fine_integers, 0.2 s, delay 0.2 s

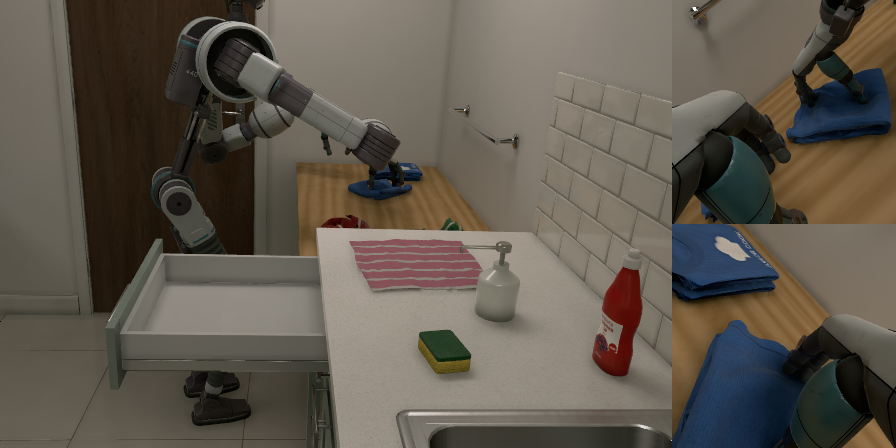R 679 18 834, 3 0 -100, 99 15 3, 102, tips 21 -5 154, 30 118 155, 6 118 155. L 573 238 929, 12 -9 -99, -81 56 -15, 55, tips 22 -20 153, 30 -96 155, 5 -96 155. Base. Camera -420 -2109 1503, 37 87 -33, 93 -38 5
67931,1777,83383,20357,23650,348,10202,2055,-455,15395,2990,11759,15528,559,11816,15451,57316,23789,92906,-14221,27157,-2037,5518,2158,-2003,15311,3021,-9567,15461,542,-9554,15479,0,0,0

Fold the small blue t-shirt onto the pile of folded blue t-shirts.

67688,1675,83163,22350,21731,248,10224,2112,-386,15349,2988,11778,15525,553,11836,15473,57291,23766,92811,-14228,27169,-2034,5512,2173,-1974,15312,3018,-9582,15461,546,-9561,15474,-6,-5,-2
